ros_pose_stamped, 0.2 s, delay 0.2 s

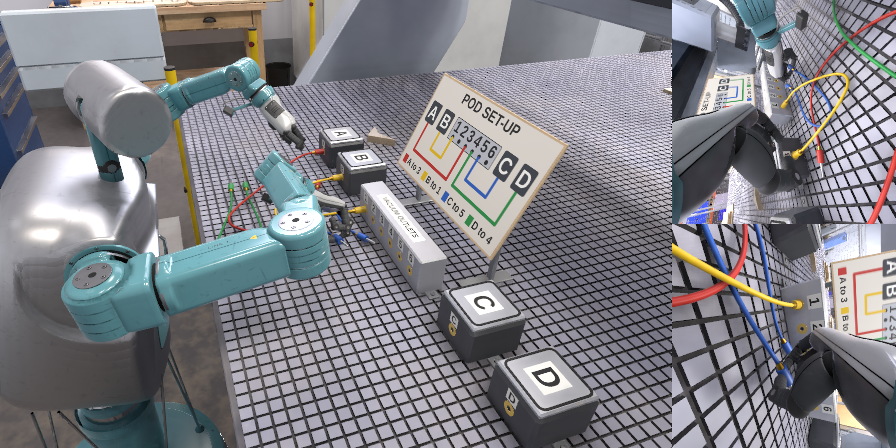R 556 -11 22, 15 -50 -85, 96 29 0, 3, tips 19 34 106, 19 59 108, 7 44 63. L 536 293 128, 45 17 -88, -34 94 0, 14, tips 17 -27 106, 17 -68 108, 7 -43 74. Base. Camera 259 -858 677, 27 79 -56, 95 -31 1
right_pose: {position: {x: 0.5562, y: -0.0109, z: 0.0218}, orientation: {x: 0.572, y: 0.774, z: -0.162, w: 0.219}}
right_gripper: {position: 0.0026}
right_thumb: {thumb_x: 0.0187, thumb_y: 0.0337, thumb_z: 0.1058}
right_index: {index_x: 0.0187, index_y: 0.0585, index_z: 0.1078}
right_middle: {middle_x: 0.0067, middle_y: 0.0439, middle_z: 0.0631}
left_pose: {position: {x: 0.5364, y: 0.2934, z: 0.1280}, orientation: {x: -0.168, y: 0.954, z: 0.044, w: 0.244}}
left_gripper: {position: 0.0140}
left_thumb: {thumb_x: 0.0170, thumb_y: -0.0266, thumb_z: 0.1059}
left_index: {index_x: 0.0171, index_y: -0.0678, index_z: 0.1077}
left_middle: {middle_x: 0.0066, middle_y: -0.0434, middle_z: 0.0742}
base: {forward: 0.0000, left: 0.0000, turn_left: 0.000}

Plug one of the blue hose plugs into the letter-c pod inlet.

right_pose: {position: {x: 0.5344, y: -0.0656, z: 0.0238}, orientation: {x: 0.532, y: 0.802, z: -0.150, w: 0.228}}
right_gripper: {position: 0.0000}
right_thumb: {thumb_x: 0.0197, thumb_y: 0.0414, thumb_z: 0.1023}
right_index: {index_x: 0.0204, index_y: 0.0486, index_z: 0.1023}
right_middle: {middle_x: 0.0066, middle_y: 0.0449, middle_z: 0.0625}
left_thumb: {thumb_x: 0.0168, thumb_y: -0.0265, thumb_z: 0.1059}
left_index: {index_x: 0.0172, index_y: -0.0676, index_z: 0.1071}
left_middle: {middle_x: 0.0066, middle_y: -0.0435, middle_z: 0.0736}
